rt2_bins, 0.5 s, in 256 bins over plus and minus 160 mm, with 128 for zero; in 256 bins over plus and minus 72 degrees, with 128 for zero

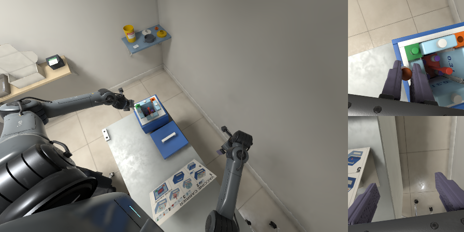R 521 -121 290, 1 3 -100, 97 -24 1, 94. L 383 568 274, 32 27 -91, 66 -75 1, 18. Base. Camera 208 37 1071, 34 26 -91, 61 -80 0

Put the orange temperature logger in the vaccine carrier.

0 128 128 128 128 128 128 0 216 107 150 128 128 103 218 128 128 128
